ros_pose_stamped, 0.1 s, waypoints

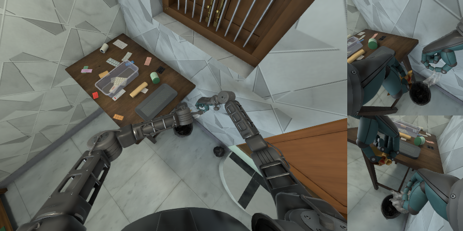R 531 -225 760, -27 14 -95, 74 67 -11, 0, tips 17 35 106, 20 48 107, 7 45 63, -10 43 56. L 504 -127 805, -6 -28 -96, -98 -17 11, 0, tips 17 -37 106, 19 -51 108, 7 -45 62, -10 -43 56. Base. Head -6 69. Camera 216 -6 1519, 36 -4 -93, -10 -99 0
right_pose: {position: {x: 0.5313, y: -0.2252, z: 0.7597}, orientation: {x: -0.407, y: -0.901, z: -0.008, w: 0.151}}
right_gripper: {position: 0.0000}
right_thumb: {thumb_x: 0.0169, thumb_y: 0.0353, thumb_z: 0.1057}
right_index: {index_x: 0.0199, index_y: 0.0478, index_z: 0.1071}
right_middle: {middle_x: 0.0066, middle_y: 0.0448, middle_z: 0.0630}
right_ring: {ring_x: -0.0102, ring_y: 0.0429, ring_z: 0.0556}
left_pose: {position: {x: 0.5037, y: -0.1268, z: 0.8052}, orientation: {x: 0.763, y: -0.630, z: 0.068, w: 0.128}}
left_gripper: {position: 0.0000}
left_thumb: {thumb_x: 0.0173, thumb_y: -0.0373, thumb_z: 0.1059}
left_index: {index_x: 0.0193, index_y: -0.0507, index_z: 0.1077}
left_middle: {middle_x: 0.0065, middle_y: -0.0448, middle_z: 0.0624}
left_ring: {ring_x: -0.0099, ring_y: -0.0427, ring_z: 0.0559}
base: {forward: 0.0000, left: 0.0000, turn_left: 0.000}
head: {pan: -0.101, tilt: 1.198}

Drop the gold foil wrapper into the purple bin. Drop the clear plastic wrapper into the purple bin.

right_pose: {position: {x: 0.5413, y: -0.2155, z: 0.6956}, orientation: {x: -0.375, y: -0.915, z: -0.004, w: 0.147}}
right_thumb: {thumb_x: 0.0189, thumb_y: 0.0436, thumb_z: 0.1010}
right_index: {index_x: 0.0218, index_y: 0.0377, index_z: 0.0995}
right_ring: {ring_x: -0.0102, ring_y: 0.0415, ring_z: 0.0571}
left_pose: {position: {x: 0.5066, y: -0.1292, z: 0.7403}, orientation: {x: 0.764, y: -0.631, z: 0.071, w: 0.113}}
left_thumb: {thumb_x: 0.0194, thumb_y: -0.0483, thumb_z: 0.1000}
left_index: {index_x: 0.0218, index_y: -0.0397, index_z: 0.1007}
left_middle: {middle_x: 0.0065, middle_y: -0.0448, middle_z: 0.0628}
left_ring: {ring_x: -0.0099, ring_y: -0.0419, ring_z: 0.0564}
base: {forward: 0.0004, left: 0.0004, turn_left: 0.000}
head: {pan: -0.102, tilt: 1.197}
